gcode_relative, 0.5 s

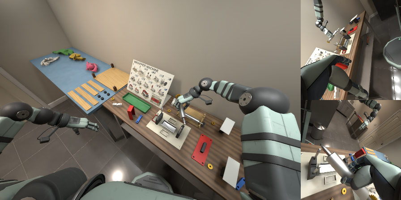R 541 -109 195, -7 -2 -100, -23 97 0, 25, tips 14 20 105, 18 57 105, 3 57 105, -11 56 102. L 298 395 185, 0 0 -100, -42 91 0, 81, tips 13 9 104, 20 -88 105, 5 -89 105, -8 -34 55. Base. Camera 132 16 710, 65 12 -75, 18 -98 0

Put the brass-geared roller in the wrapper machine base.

T1 G91 G1 X-43.6 Y43.9 Z17.1 A-0.1 B0.0 C41.8 S9.9
T2 G91 G1 X0.0 Y0.4 Z-0.2
